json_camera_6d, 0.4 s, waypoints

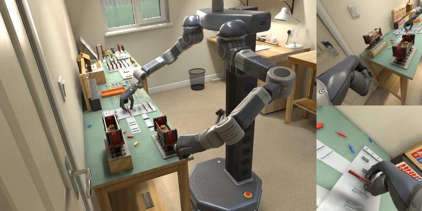R -197 20 1612, 12 89 44, -95 23 -21, 17, tips 15 31 125, 24 63 125, 6 62 125, -10 40 66, -21 39 60. L 105 182 923, -3 68 74, 97 20 -15, 0, tips 21 -44 81, 17 -48 125, 6 -44 74, -10 -40 66, -22 -39 60. Base. Camera 719, -11 -89 -43
{"right": {"position": [-0.197, 0.020, 1.612], "rotation": [0.290, 0.389, -0.875, -0.950, 0.230, -0.212], "gripper": 0.017, "thumb": [0.015, 0.031, 0.125], "index": [0.024, 0.063, 0.125], "middle": [0.006, 0.062, 0.125], "ring": [-0.010, 0.040, 0.066], "little": [-0.021, 0.039, 0.060]}, "left": {"position": [0.105, 0.182, 0.923], "rotation": [0.254, -0.707, 0.660, 0.967, 0.204, -0.153], "gripper": 0.000, "thumb": [0.021, -0.044, 0.081], "index": [0.017, -0.048, 0.125], "middle": [0.006, -0.044, 0.074], "ring": [-0.010, -0.040, 0.066], "little": [-0.022, -0.039, 0.060]}, "base": [0.000, 0.000, 0.000]}

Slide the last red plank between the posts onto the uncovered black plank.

{"right": {"position": [-0.196, 0.022, 1.613], "rotation": [0.290, 0.389, -0.874, -0.950, 0.230, -0.213], "gripper": 0.008, "thumb": [0.015, 0.036, 0.125], "index": [0.024, 0.058, 0.125], "middle": [0.006, 0.058, 0.125], "ring": [-0.010, 0.041, 0.065], "little": [-0.021, 0.039, 0.060]}, "left": {"position": [0.105, 0.182, 0.923], "rotation": [0.254, -0.707, 0.660, 0.967, 0.205, -0.152], "gripper": 0.000, "thumb": [0.021, -0.044, 0.081], "index": [0.017, -0.048, 0.125], "middle": [0.006, -0.044, 0.074], "ring": [-0.010, -0.040, 0.066], "little": [-0.022, -0.039, 0.060]}, "base": [0.000, 0.000, 0.000]}
